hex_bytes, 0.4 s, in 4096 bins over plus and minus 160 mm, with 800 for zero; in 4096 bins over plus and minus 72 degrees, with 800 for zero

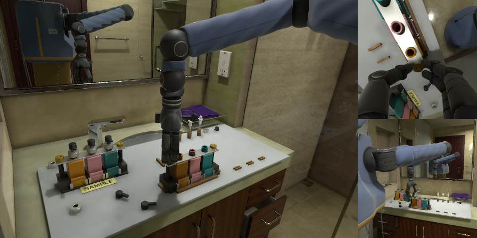R -10 406 688, 0 100 0, 9 0 -100, 19, tips 0 -22 176, 15 17 177, -15 22 177. Base. Camera 1348, 2 37 93, 100 -6 0

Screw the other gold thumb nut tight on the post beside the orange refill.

7FA7FD7DC800800800C4D8007B180D80089A7FC800843813800800800
